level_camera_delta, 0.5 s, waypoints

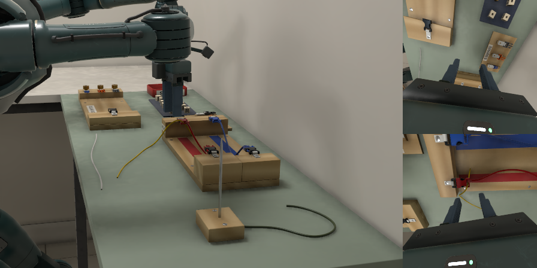R -63 326 1378, 1 100 0, 45 0 -89, 42. L -86 269 1577, 0 100 0, 96 0 27, 47. Base. Camera 1222, 0 27 96, 100 -2 0

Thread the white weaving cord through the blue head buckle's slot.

R452479510500466500504 L500500501500499501500 B500500500
